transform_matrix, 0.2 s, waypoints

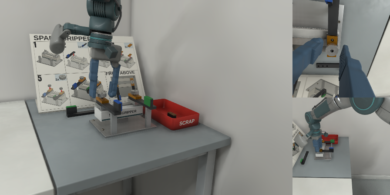R 660 -322 104, 2 12 -99, 5 99 12, 40. Base. Camera -23 -195 280, 89 -38 -26, -39 -92 3
matrix: -0.998 0.053 0.020 0.660 0.055 0.991 0.118 -0.322 -0.013 0.119 -0.993 0.104; gripper: 0.040
base: 0.000 0.000 0.000

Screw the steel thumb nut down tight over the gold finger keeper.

matrix: -0.656 -0.750 -0.085 0.644 -0.755 0.651 0.083 -0.329 -0.007 0.119 -0.993 0.104
